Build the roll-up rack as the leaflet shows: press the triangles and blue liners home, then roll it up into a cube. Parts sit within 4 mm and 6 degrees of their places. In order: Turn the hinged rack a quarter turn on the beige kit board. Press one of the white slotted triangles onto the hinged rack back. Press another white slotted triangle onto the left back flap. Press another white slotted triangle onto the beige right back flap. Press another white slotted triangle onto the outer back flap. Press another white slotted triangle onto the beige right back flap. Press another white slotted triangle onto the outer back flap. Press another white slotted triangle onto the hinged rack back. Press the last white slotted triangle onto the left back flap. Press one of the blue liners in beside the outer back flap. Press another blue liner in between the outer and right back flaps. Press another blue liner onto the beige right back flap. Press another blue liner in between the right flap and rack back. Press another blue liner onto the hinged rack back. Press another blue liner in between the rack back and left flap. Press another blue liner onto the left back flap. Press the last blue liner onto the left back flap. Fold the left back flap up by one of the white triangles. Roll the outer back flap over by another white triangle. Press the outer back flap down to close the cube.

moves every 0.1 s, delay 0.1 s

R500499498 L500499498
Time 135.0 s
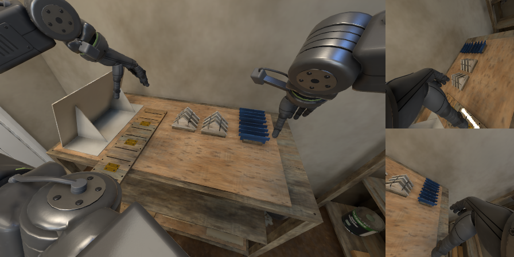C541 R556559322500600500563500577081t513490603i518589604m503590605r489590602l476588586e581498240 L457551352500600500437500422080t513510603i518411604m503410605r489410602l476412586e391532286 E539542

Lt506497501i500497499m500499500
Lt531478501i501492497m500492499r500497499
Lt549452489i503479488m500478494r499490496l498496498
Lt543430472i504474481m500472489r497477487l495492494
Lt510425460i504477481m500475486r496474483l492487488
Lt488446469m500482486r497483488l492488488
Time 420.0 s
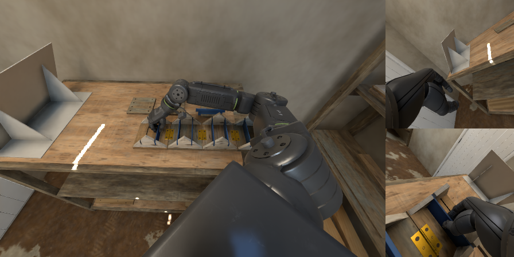C550 R466621350496600499402496479000t515538603i517548605m503546605r490543602l477544591e561582340 L369584241488597523546526415012t512478604i512443605m505463562r492466556l482467550e410561142 E456550

Rt501498500i500501500m504501500r500501500l500502500
Rt501499500i500501500m502502500r500502500l500503500
R501500498t500499500i500502500m501502500r500503500l500503500
Rt500494500i500505500m501505500r500506500l500506500
Rt498491500i500506500m499505500r500508500l499507500
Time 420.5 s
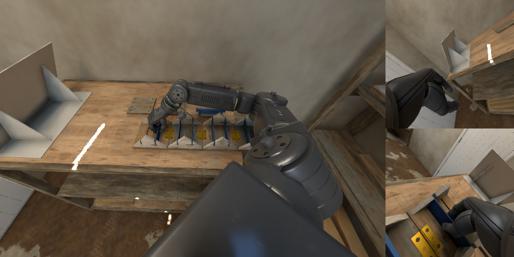C550 R466621350497600499402497479003t516534604i518551605m507549605r491545602l477547591e562582339 L369584241488597523546526415012t512478604i512443605m505463562r492466556l482467550e410561142 E456550

Rt498493500i500503500m498503500l500506500
Ri500499500r499504500
R501498500m498500500
R501490500t499500500
R501480500
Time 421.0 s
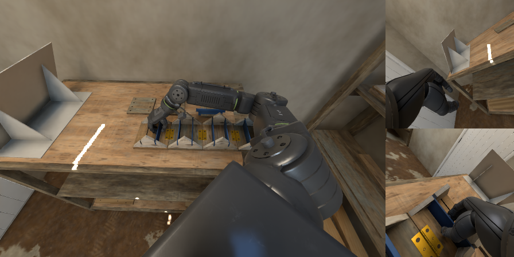C550 R466621350497600499402497479014t514526604i518553605m504552605r490553602l477554591e562582339 L369584241488597523546526415012t512478604i512443605m505463562r492466556l482467550e410561142 E456550

R501463500500501500500m499500500
R503451500500502500500
R510450504500508500500
R518459508500514500500
R525474512500520500500t500500501
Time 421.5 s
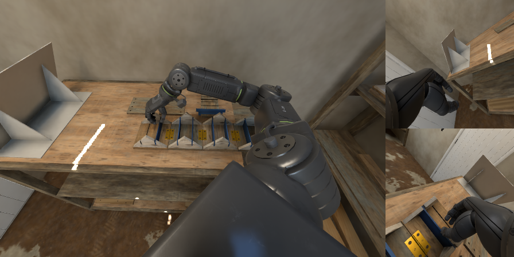C550 R468605350497600499401497484014t513526604i518553605m503552605r490553602l477554591e562577341 L369584241488597523546526415012t512478604i512443605m505463562r492466556l482467550e410561142 E456550

R529488514499522500500
R530496515499524500500
R530499515500524499500
R530499515500524499500
R530500514500524499500
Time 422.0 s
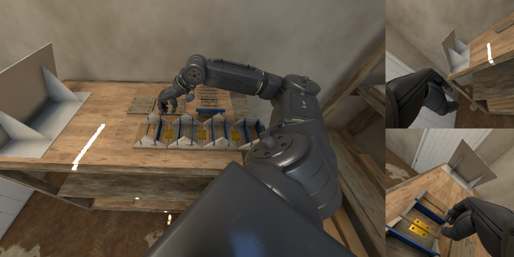C550 R479600356497600500401497517014t513526605i518553605m503552605r490553602l477554591e574567338 L369584241488597523546526415012t512478604i512443605m505463562r492466556l482467550e410561142 E456550

R530500515500524500500
R530500515500524500500
R530499515500524499500
R530500515500525499500
R530499515500525499500
